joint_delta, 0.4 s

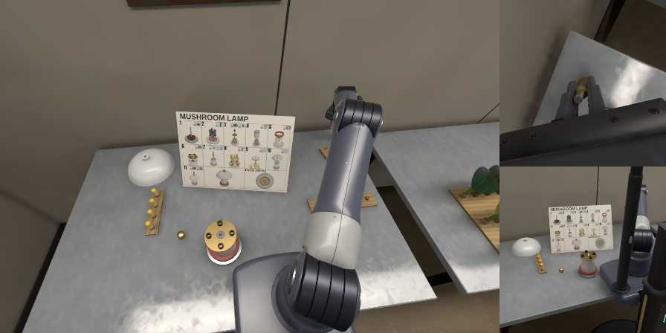R joints 26 75 33 -10 54 -151, 698 -346 69, 22 -26 -94, -76 -64 1, 15. Torso joints 512. Base. Head -7 53. Camera 16 143 750, 60 -7 -80, -12 -99 0

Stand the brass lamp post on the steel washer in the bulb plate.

R475327767480413543485 B500500500
